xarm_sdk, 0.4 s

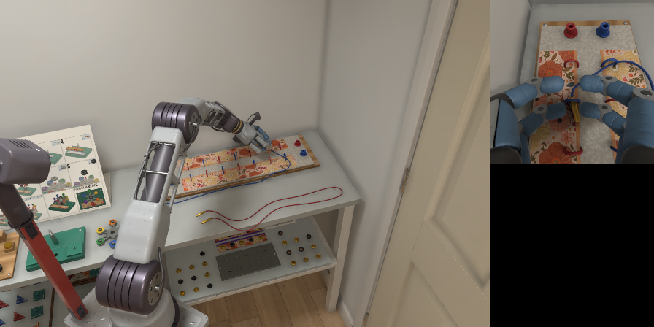R 1091 77 55, 50 -50 -71, -70 -72 2, 16, tips 18 -16 130, 18 16 131, -18 16 131, -18 -16 130. Camera -12 -548 1082, 62 41 -66, 51 -86 -5
arm.set_servo_cartesian([1090.7, 77.5, 55.3, 178.6, -45.0, -43.1])
arm.set_gripper_position(108)
arm.move_thumb(18.4, -16.0, 130.4)
arm.move_index(18.4, 16.1, 130.6)
arm.move_middle(-18.4, 16.1, 130.7)
arm.move_ring(-18.4, -15.7, 130.5)

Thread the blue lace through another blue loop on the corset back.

arm.set_servo_cartesian([1087.7, 74.3, 36.9, 178.6, -45.0, -43.1])
arm.set_gripper_position(37)
arm.move_thumb(18.4, -11.0, 130.4)
arm.move_index(18.4, 11.1, 130.6)
arm.move_middle(-18.4, 10.0, 130.7)
arm.move_ring(-18.4, -10.7, 130.5)
